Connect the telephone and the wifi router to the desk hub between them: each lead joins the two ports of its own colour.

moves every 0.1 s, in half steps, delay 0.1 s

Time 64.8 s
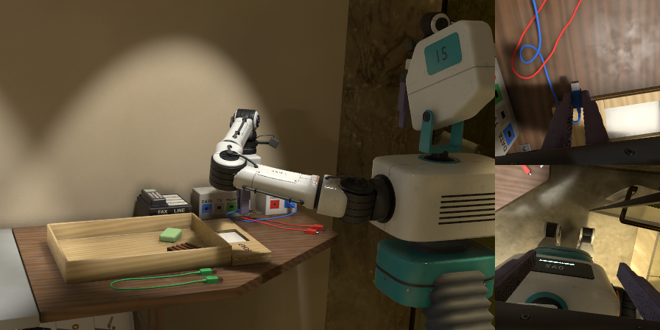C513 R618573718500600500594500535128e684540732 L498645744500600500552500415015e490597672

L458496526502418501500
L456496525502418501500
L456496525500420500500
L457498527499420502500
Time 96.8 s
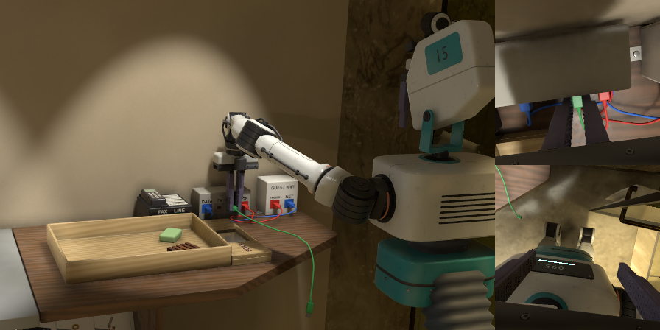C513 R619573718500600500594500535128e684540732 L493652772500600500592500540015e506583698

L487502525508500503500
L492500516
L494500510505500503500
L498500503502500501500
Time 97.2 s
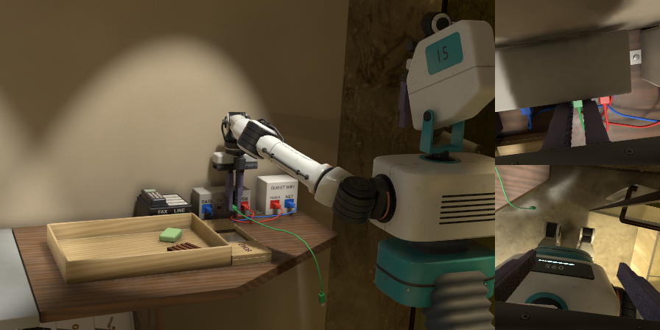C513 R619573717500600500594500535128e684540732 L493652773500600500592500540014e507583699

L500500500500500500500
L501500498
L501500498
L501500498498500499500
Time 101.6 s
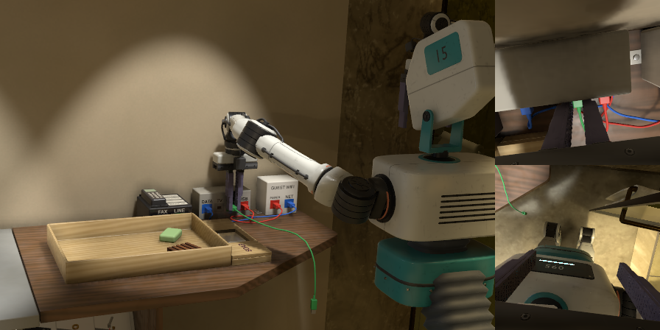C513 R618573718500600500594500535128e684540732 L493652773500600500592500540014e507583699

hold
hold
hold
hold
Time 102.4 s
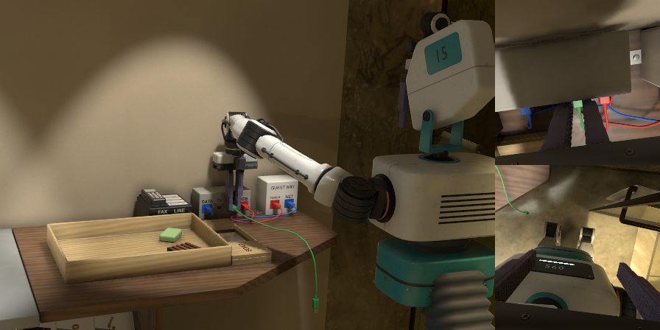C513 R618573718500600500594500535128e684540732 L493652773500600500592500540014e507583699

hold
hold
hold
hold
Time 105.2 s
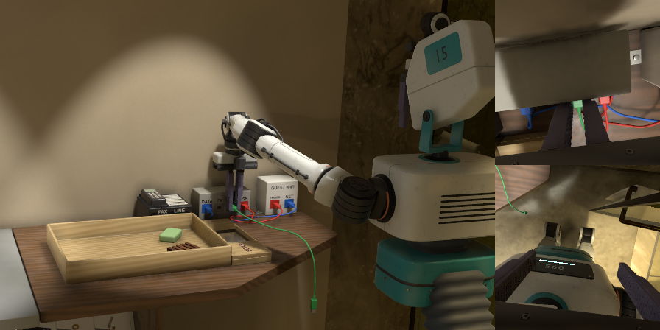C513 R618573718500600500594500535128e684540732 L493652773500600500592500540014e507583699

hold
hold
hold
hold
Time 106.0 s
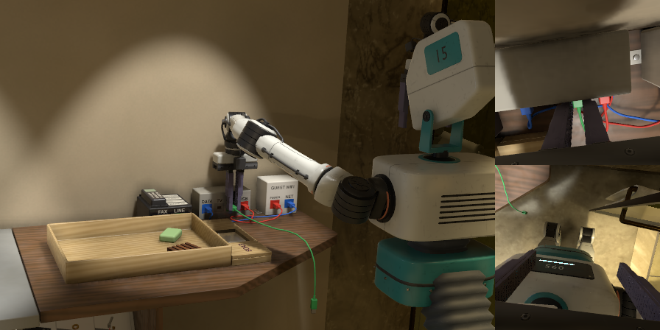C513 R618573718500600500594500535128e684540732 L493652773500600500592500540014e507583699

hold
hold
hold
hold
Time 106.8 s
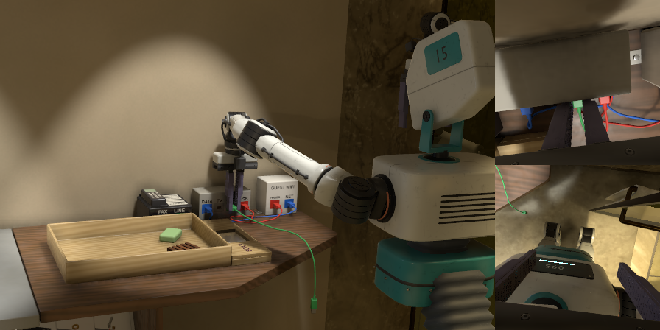C513 R618573718500600500594500535128e684540732 L493652773500600500592500540014e507583699

hold
hold
hold
hold
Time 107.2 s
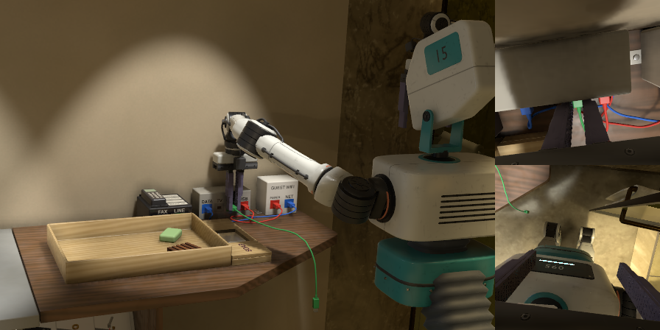C513 R618573718500600500594500535128e684540732 L493652773500600500592500540014e507583699

hold
hold
hold
hold
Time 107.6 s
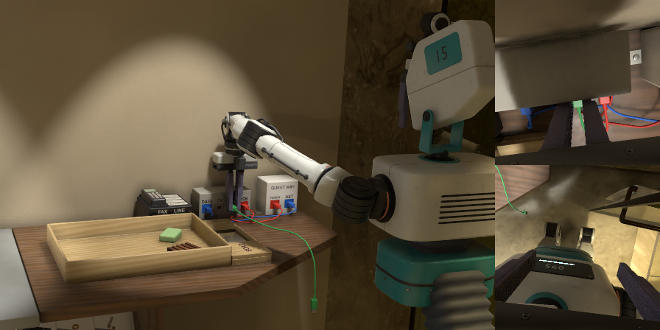C513 R618573718500600500594500535128e684540732 L493652773500600500592500540014e507583699

hold
hold
hold
hold
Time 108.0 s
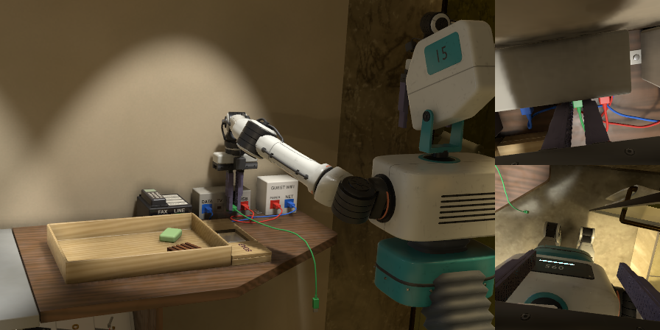C513 R618573718500600500594500535128e684540732 L493652773500600500592500540014e507583699

hold
hold
L500500496500500500512
hold
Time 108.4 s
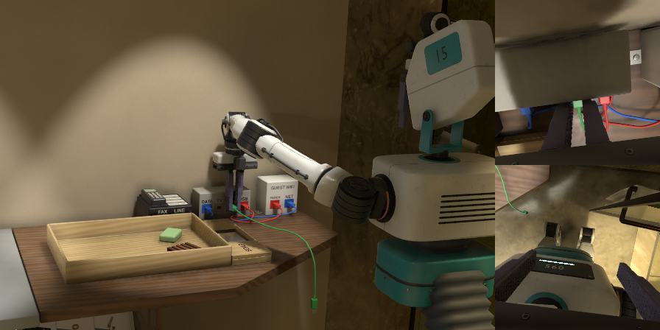C513 R618573718500600500594500535128e684540732 L493652773500600500592500540014e506583699

hold
hold
hold
hold
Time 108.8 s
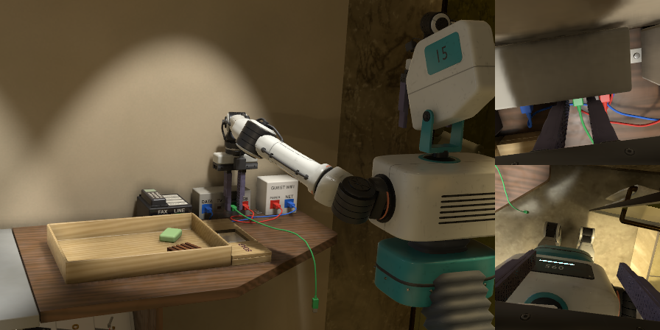C513 R618573718500600500594500535128e684540732 L493652772500600500592500540026e506583698

hold
L504486493
L506470483
L494456464e482482468
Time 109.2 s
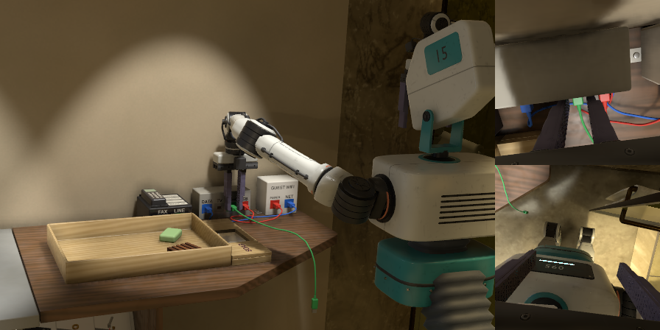C513 R618573718500600500594500535128e684540732 L494650771500600500592500540026e506581696

L475452449e475486454
L443466444
L419488440500500500473
L417512441
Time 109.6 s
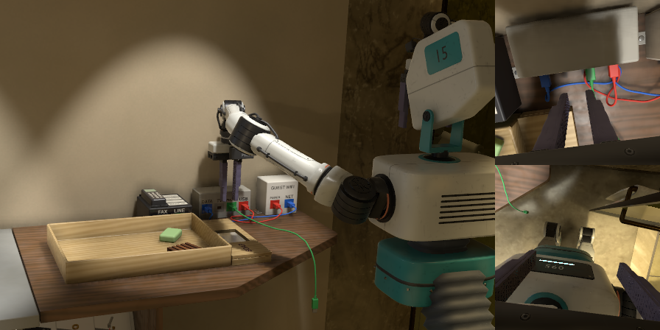C513 R619573718500600500594500535128e684540733 L485642760500600500592500540026e500580685

L429532444
L455550463e485510472
L482560484
L496552495
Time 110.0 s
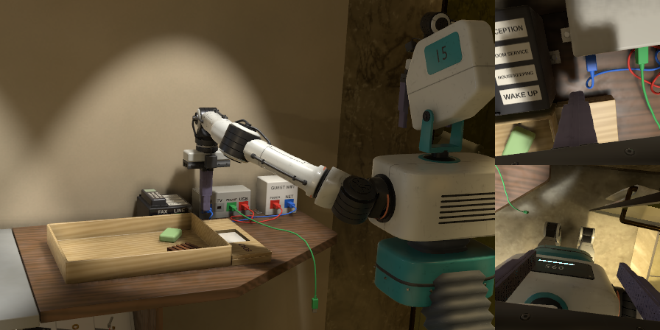C513 R618573718500600500594500535128e684540733 L472650750501600500592499540000e496583679

L500538496
L505520492e500494493
L512506484e500484481
L518498478
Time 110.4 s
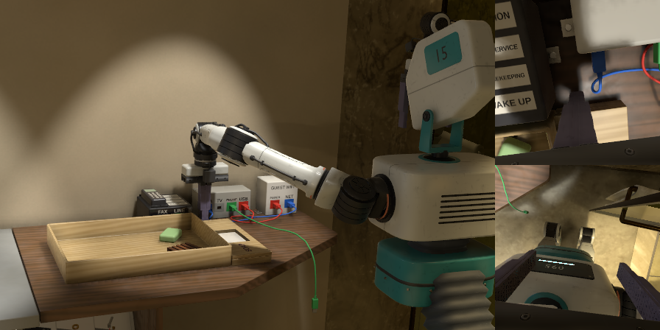C513 R618573718500600500594500535128e684540732 L472657749500600500592500540000e495582676

L520500475
L520500472
L520500475
L520500475
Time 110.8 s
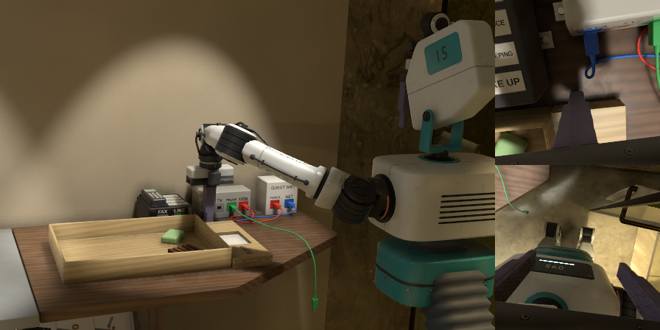C513 R618573718500600500594500535128e684540732 L477657743500600500592500540000e493582669

L519500474
L519500474
L519500474
L518500478
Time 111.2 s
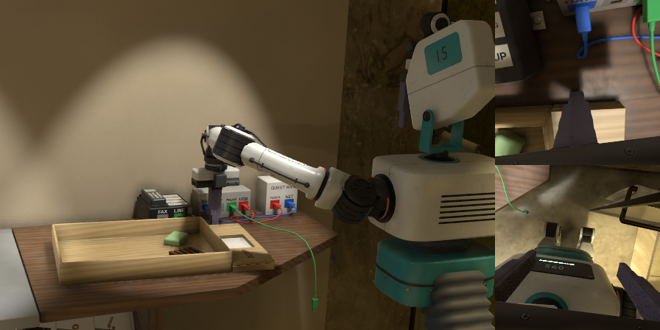C513 R618573718500600500594500535128e684540732 L481657738500600500592500540000e492582663

L514500481
L509500489
hold
L501500498
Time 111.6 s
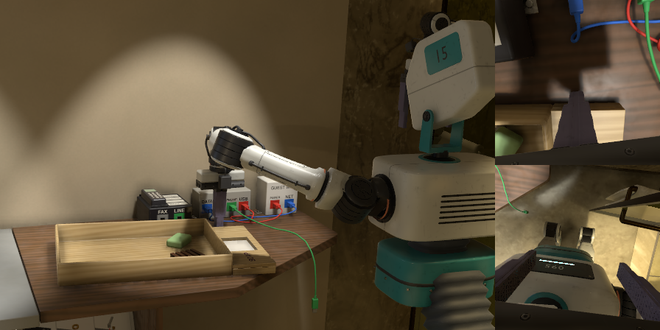C513 R618573718500600500594500535128e684540732 L483657735500600500592500540000e492582660

hold
L501496498
L499484502
L501466503
L517452499
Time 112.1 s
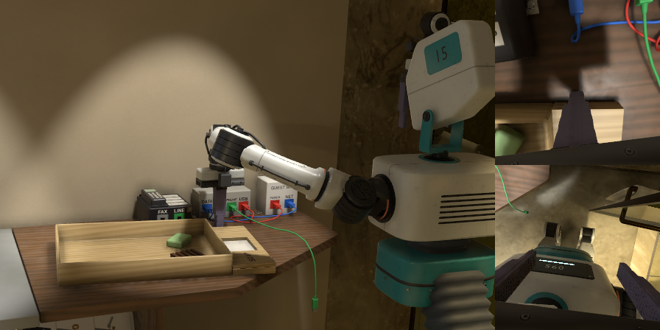C513 R618573718500600500594500535128e684540732 L483653735500600500592500540000e492581660

L542450493500498500522
L573470482
L596494470
L605506467498498499500
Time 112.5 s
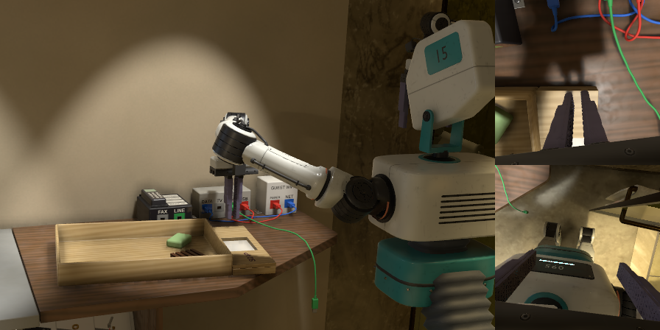C513 R618573718500600500594500535128e684540732 L498647731500600500591500541022e493578656

L607508468e500500486
L607508468498498499500e500498496
L607506468
L607506468501498498500
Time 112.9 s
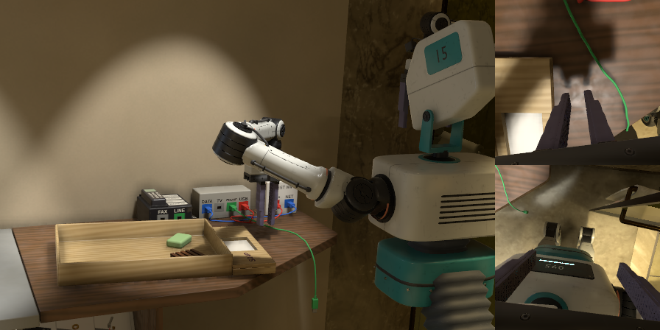C513 R618573718500600500594500535128e684540732 L522648723499600500591501542022e494576654

L603508467
L590514473499498497500
L574524480
L548532487
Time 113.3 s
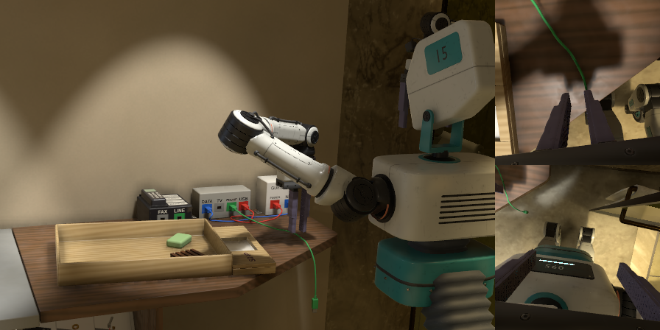C513 R619573718500600500594500535128e684540732 L542652717499600500590501543022e497570659

L523536493
L508536498
L502532501
L499518502
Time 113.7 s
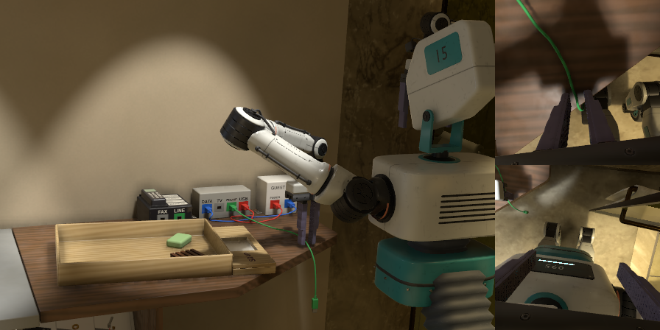C513 R618573718500600500594500535128e684540732 L545659716500600500590500543022e497571662

hold
hold
hold
L502500501500500500497
hold
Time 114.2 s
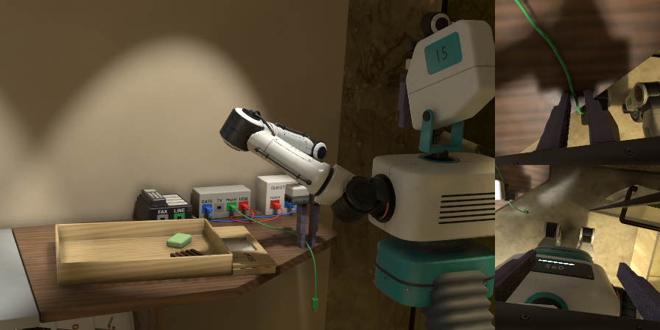C513 R618573718500600500594500535128e684540732 L545660716500600500590500543022e497571662

L500500500
hold
L500500500500500500497
hold
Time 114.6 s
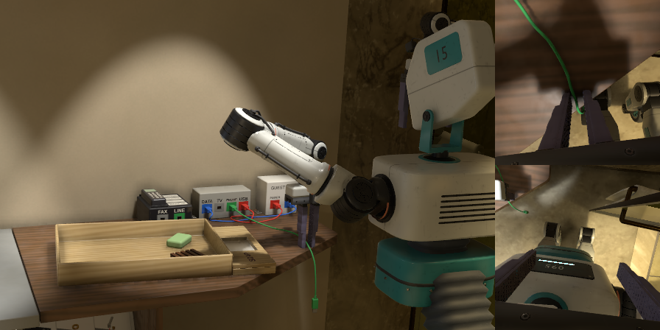C513 R618573718500600500594500535128e684540732 L545660716500600500590500543016e497571663

L500500500500500500497
hold
L500500500500500500497
hold
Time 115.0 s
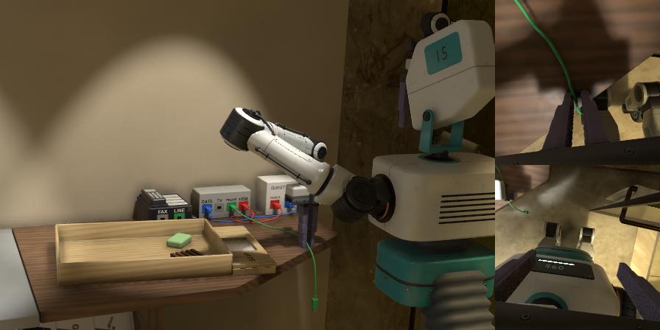C513 R618573718500600500594500535128e684540732 L545660716500600500590500543010e497571663

L500500500500500500497
hold
L500500500500500500497
hold
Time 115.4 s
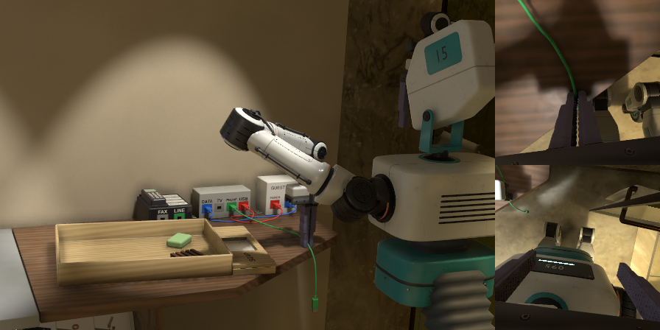C513 R618573718500600500594500535128e684540732 L545660716500600500590500543002e497571663

hold
hold
L497492501e496506495
L495480504500504500507
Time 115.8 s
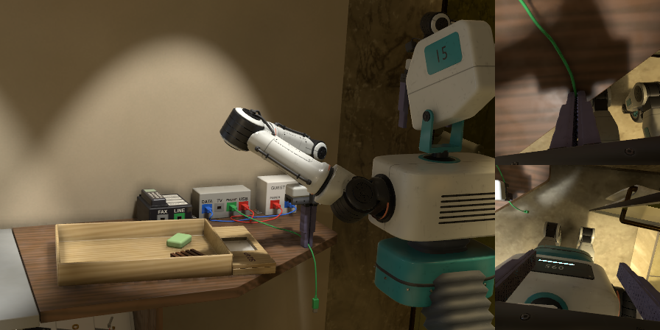C513 R618573718500600500594500535128e684540732 L544659716500600500590500543002e497571662

L492466509500508500500
L488448511500510500500
L484434514500514500500
L479426518500522500500
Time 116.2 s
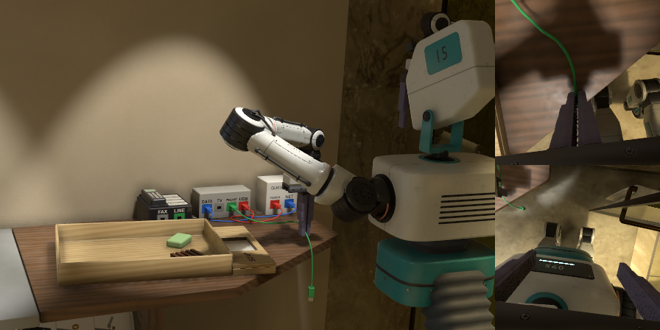C513 R618573718500600500594500535128e684540732 L542648719500600500593500536003e497570659

L475422517499528502500
L472422518499534502500e503494499
L470424519500542500500
L466426517500546500500
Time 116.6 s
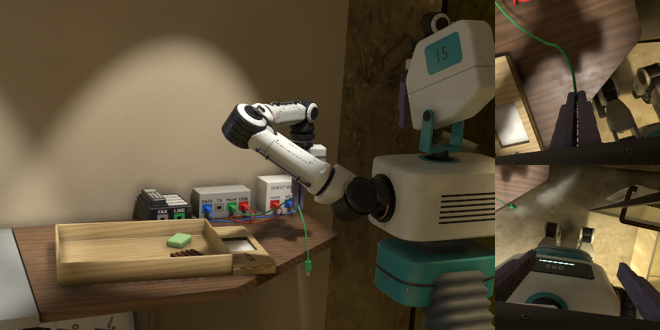C513 R618573718500600500594500535128e684540732 L536631723501600500600499510003e498568658

L464430516499548502500
L467438515499548502500
L467452515500546500500
L464466516500544500500
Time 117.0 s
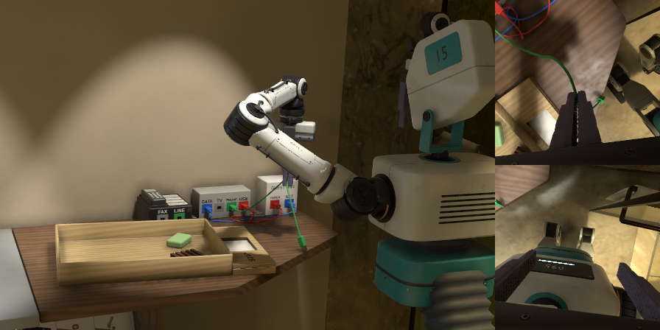C513 R618573718500600500594500535128e684540732 L528617726501600500596499474003e499566659

L462478516501546503500
L463484517501550503500
L481496523500544500500
L505512534500530500500
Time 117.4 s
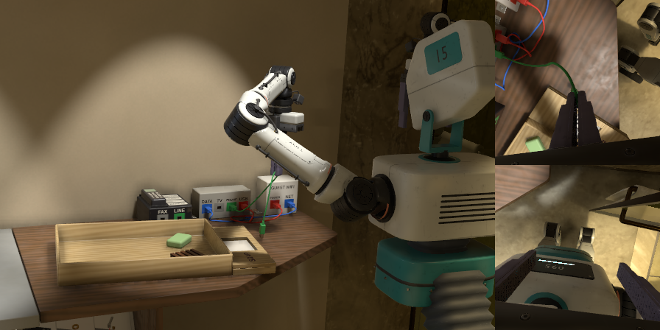C513 R618573718500600500594500535128e684540732 L521613731500600499581499442003e499567662

L525524539502520501500e506500536
L538526538502512501500e507500538
L539530536500508500500
L537532535500506500500
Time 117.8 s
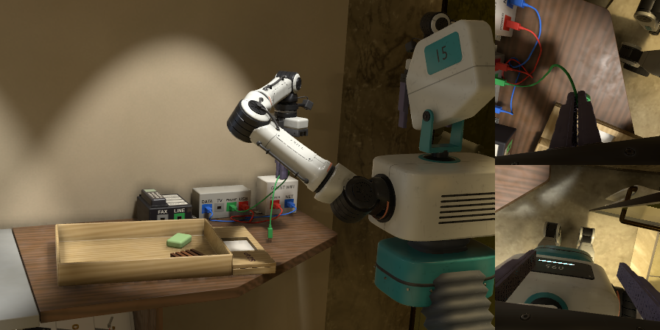C513 R618573718500600500594500535128e684540732 L528619739499600499574500433003e502566671

L537536535501504498500
L537540535501504498500
L539546536
L539552536
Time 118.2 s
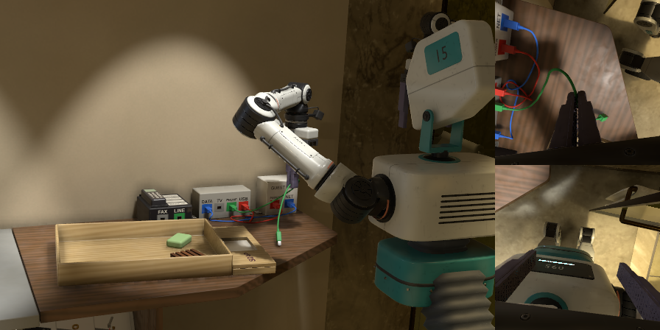C513 R618573718500600500594500535128e684540732 L537628747500600499572499431003e505566680

L537556535
L535560531503502499500
L530560528
L525560525e507522535
